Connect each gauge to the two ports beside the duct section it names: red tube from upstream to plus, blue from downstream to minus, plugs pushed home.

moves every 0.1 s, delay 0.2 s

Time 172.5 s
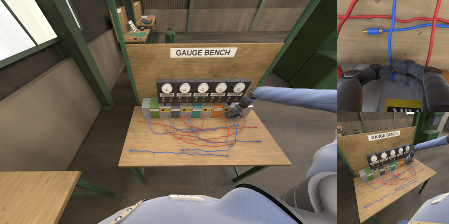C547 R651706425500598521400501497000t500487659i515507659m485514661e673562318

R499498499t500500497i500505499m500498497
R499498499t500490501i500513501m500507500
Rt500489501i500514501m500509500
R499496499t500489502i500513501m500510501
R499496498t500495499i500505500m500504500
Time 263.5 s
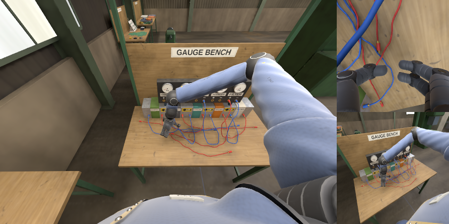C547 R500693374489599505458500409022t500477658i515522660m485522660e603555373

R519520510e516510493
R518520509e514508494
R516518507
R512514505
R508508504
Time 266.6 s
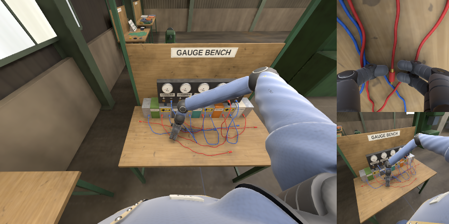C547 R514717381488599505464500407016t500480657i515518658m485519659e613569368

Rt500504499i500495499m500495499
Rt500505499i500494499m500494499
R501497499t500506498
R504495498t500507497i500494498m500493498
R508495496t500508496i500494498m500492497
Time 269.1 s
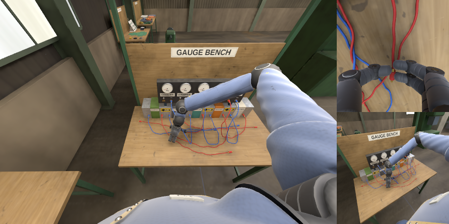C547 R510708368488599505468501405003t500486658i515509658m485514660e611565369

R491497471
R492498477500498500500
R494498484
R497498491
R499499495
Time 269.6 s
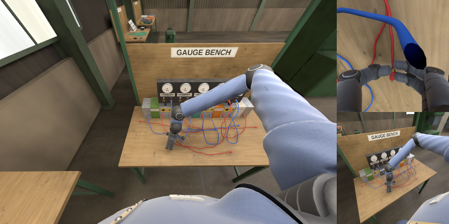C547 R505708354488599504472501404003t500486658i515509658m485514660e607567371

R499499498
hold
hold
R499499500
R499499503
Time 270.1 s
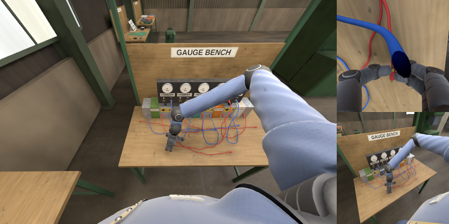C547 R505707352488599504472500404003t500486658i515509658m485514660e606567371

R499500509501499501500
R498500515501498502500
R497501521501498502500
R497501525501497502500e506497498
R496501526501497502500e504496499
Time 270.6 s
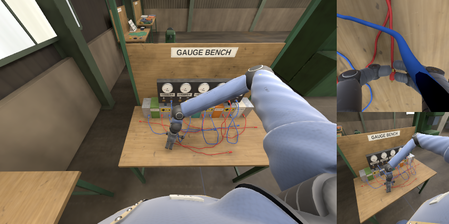C547 R504708358486599504474500403003t500486658i515509658m485514660e608567370

R494500525501497503500e504499498
R492500525501497503500e502500499
R490500524501498503500
R489500523501498502500
R489499522501498502500
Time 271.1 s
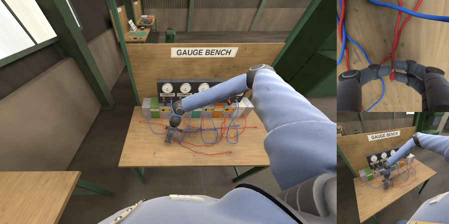C547 R501709372481598504480500402003t500486658i515509658m485514660e609566370

R490499519501498502500
R492499514501498502500
R495499509
R497499504
R498499501
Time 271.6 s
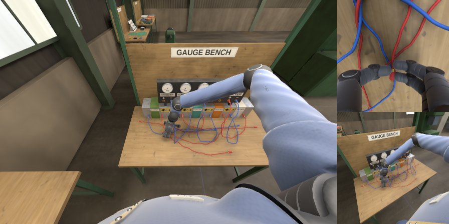C547 R497710382478597504483500401003t500486658i515509658m485514660e607567370

hold
hold
R498498499
R495498500
R490498502500499500500
R485497503e486499505
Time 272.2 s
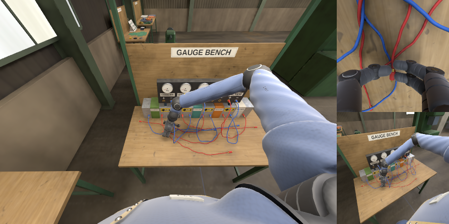C547 R495710383478597505483501401003t500486658i515509658m485514660e606567371

R480496504e481497507
R476495505e478500507
R475495505500501500500
R476495503500503500500
R480495501500506499500
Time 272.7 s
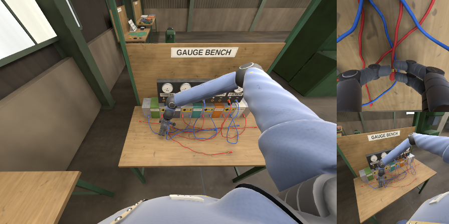C547 R485708386478597504483500401003t500486658i515509658m485514660e596567374

R484495498500510499500
R490495494500516499500
R494495490500521499500
R496494488499523498500e492506501
R497495488499524498500e489504502
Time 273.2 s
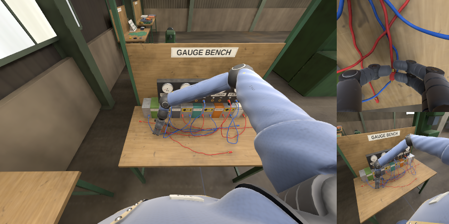C547 R478706385481598509460500408003t500486658i515509658m485514660e590569375

R497495488499524498500
R498495488499523498500
R498495490499520499500
R498496491498517499500
R499497494499511499500
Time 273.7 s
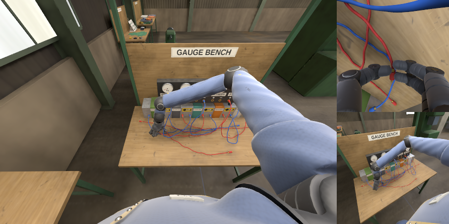C547 R478704379488598513426500433003t500486658i515509658m485514660e585572376

R499498496500506499500
hold
hold
hold
hold
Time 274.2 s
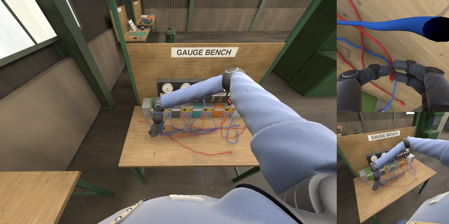C547 R478704378490599513419500442003t500486658i515509658m485514660e583573376

R499499500500499500500
R499499501501496500500
R499499503502492501500e506497499
R499500506503488502500
R500500508504484503500
R500500508504482504500
R500500509504481504500e520497496
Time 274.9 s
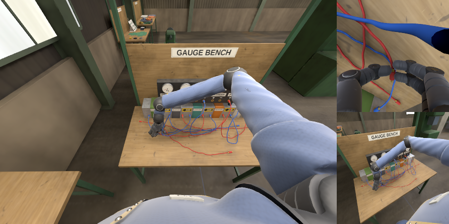C547 R477705380486598514428500430003t500486658i515509658m485514660e588572375

R500500509504481505500e520498495
R499500509503481505500e520498495
R499500510503482505500e519498495
R498500512503482505500
R498500512502481506500
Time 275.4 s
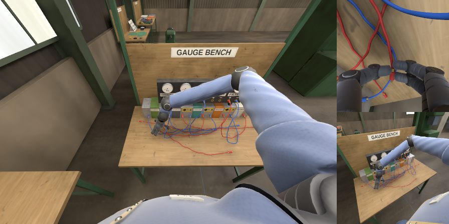C547 R477705385474596514454500411003t500486658i515509658m485514660e595570374

R498500515501481506500
R498500516501481506500
R497500515501483505500
R497500513501486505500
R497500509501490503500
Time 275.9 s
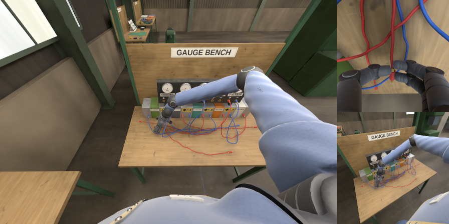C547 R476706393461592505488500401003t500486658i515509658m485514660e601570372

R499500505500494502500
R499499501
hold
hold
hold
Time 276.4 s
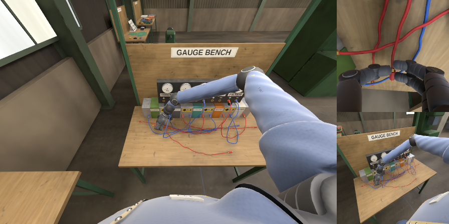C547 R475706397456590498504500400003t500486658i515509658m485514660e601570372

R498499499500499497500
R497499499501498494500e482491507
R495499499501496489500
R493499498501494485500
R492498498502494482500
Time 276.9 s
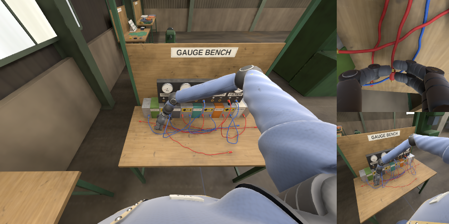C547 R475707397461592498506501400003t500486658i515509658m485514660e593566375

R493498498502494481500
R493498499503493481500
R494497498503494482500e436485507
R496492498503496486500
R498486497502498491500
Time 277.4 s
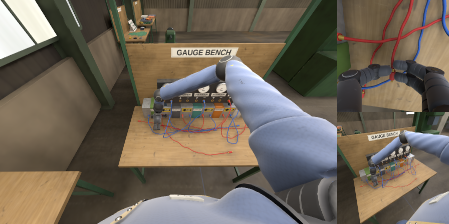C547 R473707397488599499517501402003t500486658i515509658m485514660e571559379

R500482496501500495500
R501480495500503498500
R502477493500506500500
R504476492500508501500
R508478491499509502500
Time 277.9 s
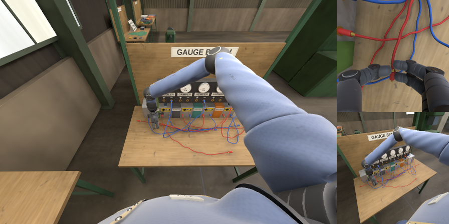C547 R473698396502600501518501402003t500486658i515509658m485514660e561549380

R512482491499508502500
R522490492499506501500e527495498
R530496493500505501500e531497498
R533499493500505502500e537498495
R535501493499504502500e539502495
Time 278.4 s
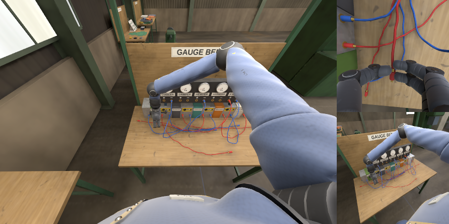C547 R480690392499600501505501400003t500486658i515509658m485514660e571546380

R536501493499504501500
R535501493500504501500
R534502492500504501500
R532500493500503501500
R524500494500502501500
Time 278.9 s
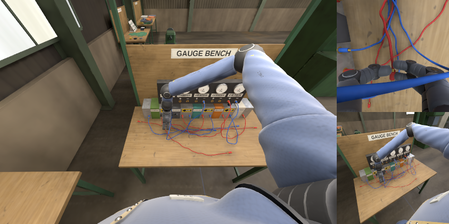C547 R500693388496600501496500400003t500486658i515509658m485514660e596548375

R514499496500502500500
R505499498
R500499499
hold
hold
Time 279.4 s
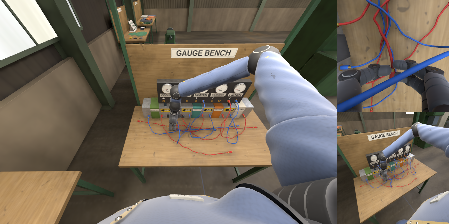C547 R509693387495600501492500400003t500486658i515509658m485514660e603548373

hold
hold
R499498498500502501500
R497497496500504501500
R495496493500507501500
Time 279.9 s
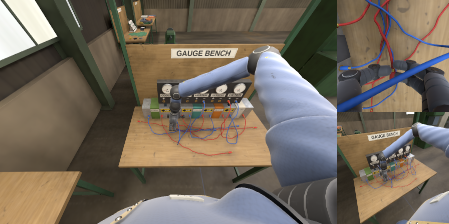C547 R510693387495600501492500400003t500486658i515509658m485514660e604548373

R493495490501512501500
R491494486501517502500
R490492483501521503500
R489490480501524503500e505506498
R488490476501526503500e501506499
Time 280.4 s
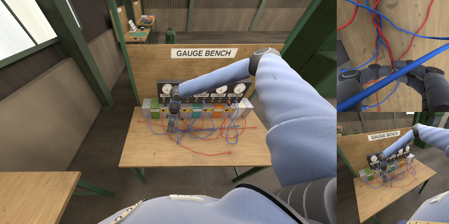C547 R507692383493600502474501403003t500486658i515509658m485514660e605550372

R489489470501525503500e500505499
R493489464501524503500e503504499
R497487458502523502500
R501487453502521502500
R506486452501520502500
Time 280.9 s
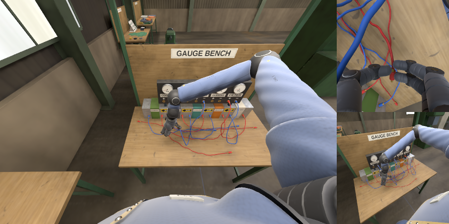C547 R502686369490599509434500425003t500486658i515509658m485514660e606552372

R514486453501519501500e501498500
R523485456501516500500e506494499
R531485460500514500500e515493493
R539486466499513500500e529492489
R542486473499511500500
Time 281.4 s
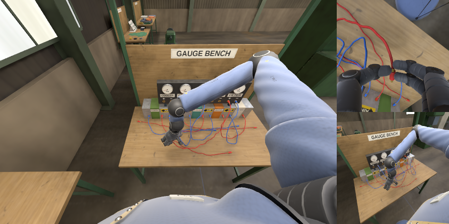C547 R508679345492598516412500453003t500486658i515509658m485514660e606552372

R530491484499507499500
R514494494500503499500
R504498499500502499500
R503498499
R504497499499501499500
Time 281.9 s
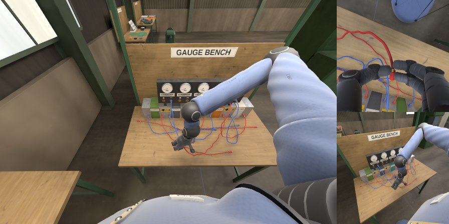C547 R525672334493598517405499468003t500486658i515509658m485514660e617547368

R506497498
R506497498500501499500
R505497498
R504497499500502500500
R505497499
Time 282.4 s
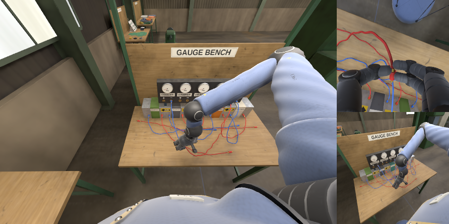C547 R528671334495598517405500470003t500486658i515509658m485514660e621546366

R505497498
R505497498500501500500
R503498497e506489497
R498499494e488467505
R497499494e473447510
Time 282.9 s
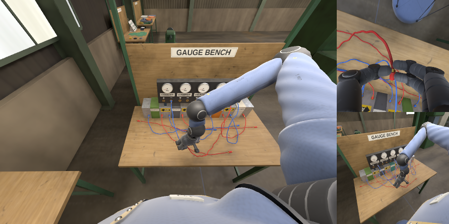C547 R531670334495598517404500472003t500486658i515509658m485514660e625546364

R502498497500501500500e469437507
R512495502500502499500e475431499
R523489508500504499500e495437489
R532489510499505500500e536466475
R535487513499506500500e563489467
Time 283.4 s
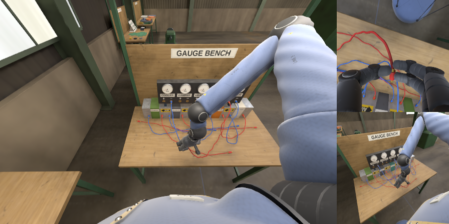C547 R534672333495598518403500474003t500486658i515509658m485514660e609520368

R536487520499506500500e569498461
R532486531500506500500e564499459
R522486542500505499500e558512463
R513486549500504499500e550527469
R507488554500504499500e540538477
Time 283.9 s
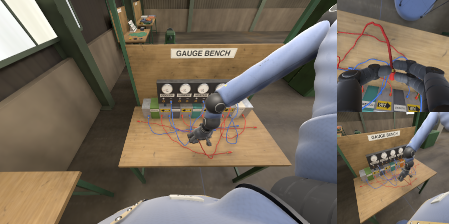C547 R551666344496598517401499484003t500486658i515509658m485514660e634510352

R505488557501503499500e531542483
R504489558501503499500e521539490
R504489556501503500500
R503491553501503500500
R502493550501503499500
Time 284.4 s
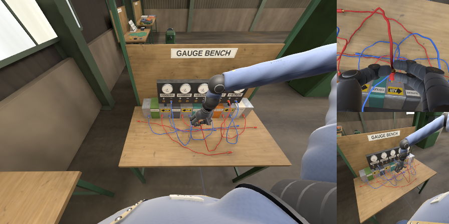C547 R557660374498599516400500491003t500486658i515509658m485514660e653528341

R502496545501503499500e492499508
R502499540e493501507
R503502535502502500500e494502506
R503503530e494503506
R502502523501502500500e494504506
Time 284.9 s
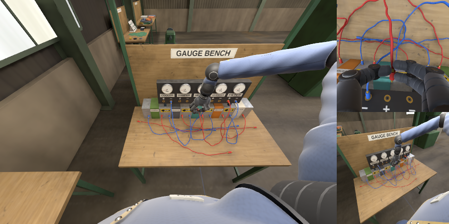C547 R559658400499599516400500496003t500486658i515509658m485514660e649528345

R501501517e495504505
R500501510
R499500505
R499498501501501500500
hold
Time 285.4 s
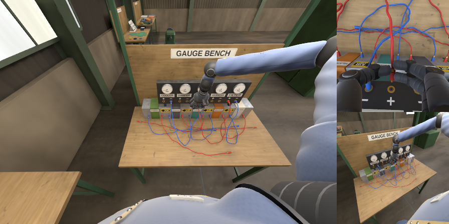C547 R560660413500599517400500498003t500486658i515509658m485514660e645530348

R499498499
hold
hold
R499499501501499500500
R499499504502499500500
R499499506503499499500
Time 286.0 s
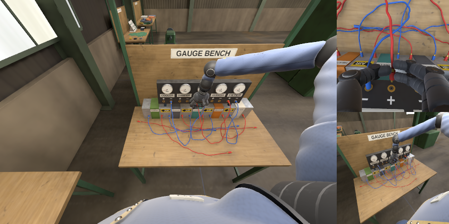C547 R560660414500598518400500499003t500486658i515509658m485514660e645530348

R499499508504499499500
R499500507504499500500
R500500506503499500500
R500499504
R499498504
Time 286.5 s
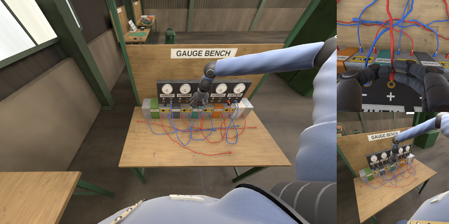C547 R561661418500597523400500497003t500486658i515509658m485514660e645531348

R498498504
R498498503
R499498502
R499498502
R498498502
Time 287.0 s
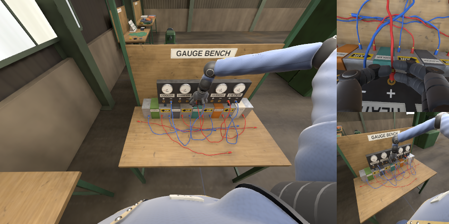C547 R560661421500597524400500497003t500486658i515509658m485514660e644531349

R498498502
hold
hold
R499498503t500513492i500493496m500488494
R499498505t500519487i500488493m500483491
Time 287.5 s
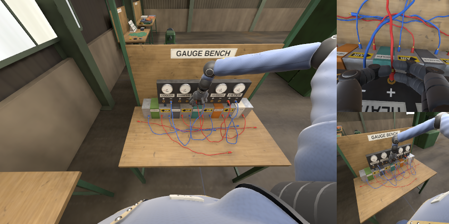C547 R560661422500597524400500497003t500486658i515509658m485514660e644531350

R498498506t500520486i500487492m500482490
R498499505t500521486
R498499506i500488493m500481490
R498498508
R498498509
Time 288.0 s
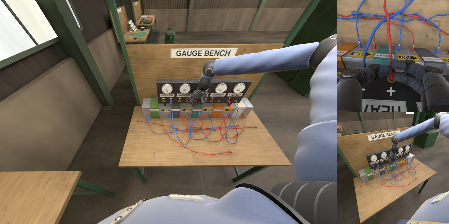C547 R560661423500597524400500497002t500486659i515507657m485514660e643531351

R498498510
hold
R498497506
hold
hold
hold
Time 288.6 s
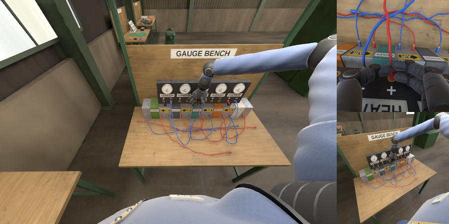C547 R560661425500597524400500497001t500486659i515507658m485514660e642532352

R498498504
R498498502m500481490
R498498501t500514490i500494496m500487493
R498499499t500501496i500506500m500499498
Rt500492500i500514502m500507500
R499498499t500490500i500515502m500509500
R499497499t500490502i500513503m500510502
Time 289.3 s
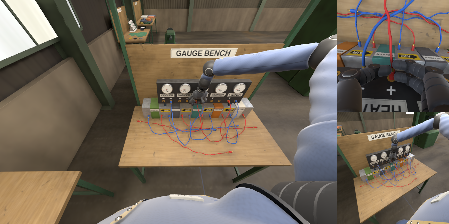C547 R560661424500597524400500497004t500485658i515510658m485513659e643532351

R499496498t500494501i500505501m500504501
R499496497t500499500i500501500
R500495497t500501500i500499500
R500491496t500502500
R499487495i500499500
